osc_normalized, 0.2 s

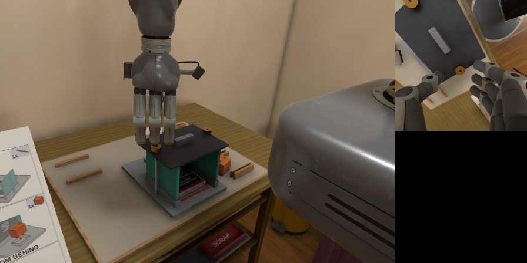R 515 80 213, -2 2 -100, -85 52 3, 58, tips 0 -49 176, 30 33 178, 0 32 178, -30 31 178. Base. Camera 19 363 504, 69 -57 -45, -61 -79 7

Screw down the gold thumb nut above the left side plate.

[0.000, 0.000, 0.000, 0.000, -0.014, 0.092, 0.46, 0.000, 0.040, 0.000, 0.000, -0.002, 0.000, 0.000, -0.002, 0.000, 0.000, -0.002, 0.000, 0.000, 0.000, 0.000]
